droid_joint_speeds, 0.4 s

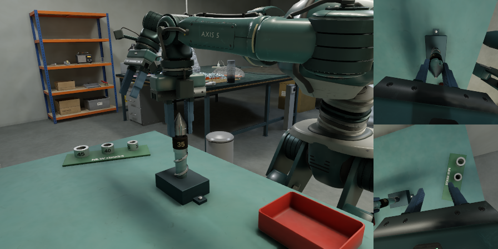R joints 117 71 -113 119 -102 67 45, 483 -301 211, 49 5 -87, 10 -100 0, 59. L joints 86 1 -82 77 84 -97 160, 453 -68 153, 0 1 -100, -99 11 0, 31. Torso joints 394. Base. Camera 733 431 333, -49 -82 -28, -85 52 -3

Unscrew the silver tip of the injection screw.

[0.01, 0.00, 0.00, 0.00, 0.01, 0.01, 0.00, 0.46, 0.04, 0.00, -0.04, 0.00, 0.04, 0.02, 0.02, 0.58, -0.003, 0.000, 0.000, 0.000]
